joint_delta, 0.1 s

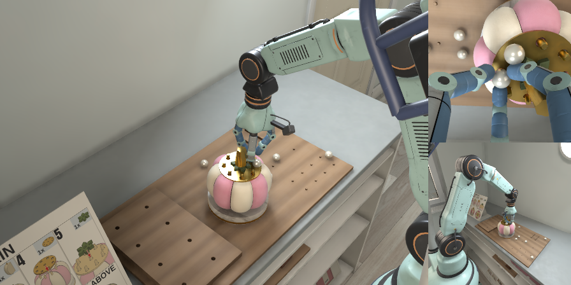R joints 2 13 106 1 53 -65, 441 -16 160, 0 1 -100, 46 89 1, 18, tips 0 -15 147, 15 9 147, -16 9 147. Torso joints 269. Base. Camera -87 742 970, 50 -58 -65, -75 -67 2

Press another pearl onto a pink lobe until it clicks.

R499498497500505493507t500495499i504502499m496502499
